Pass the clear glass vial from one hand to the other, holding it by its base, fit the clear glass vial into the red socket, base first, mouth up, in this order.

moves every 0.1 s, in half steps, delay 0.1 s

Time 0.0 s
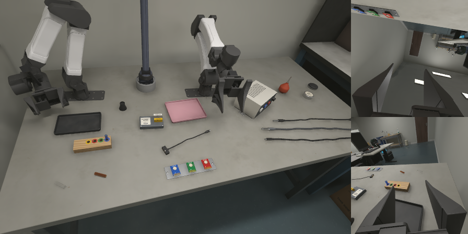C547 R407635366554524419416511447075 L571634374510522403599500511075

hold
R503500494499492507500
R509500486496482518496
R513500479491474528500
R514500477490470532497
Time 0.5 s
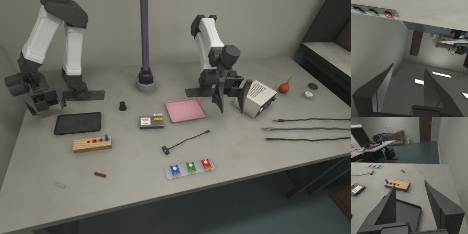C547 R409635364559527424421501439071 L571634374510522403599500511075

R513500476487470532500
R513502476486470534500
R513502476486472534500
R513502476484472532496
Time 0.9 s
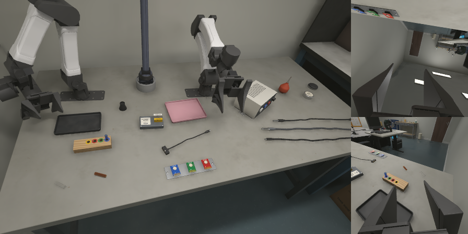C547 R411635360566533433434483427068 L571634374510522403599500511075

R511502475481472532500
R510502476481472532500
R511502477481472532500
R511502477480472531496
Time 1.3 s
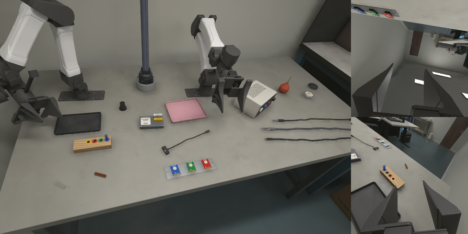C547 R413635356570540441454462420064 L571634374510522403599500511075

R511504477480472531500
R510504479480472531500
R510504479479472530500
R510504479477472528496
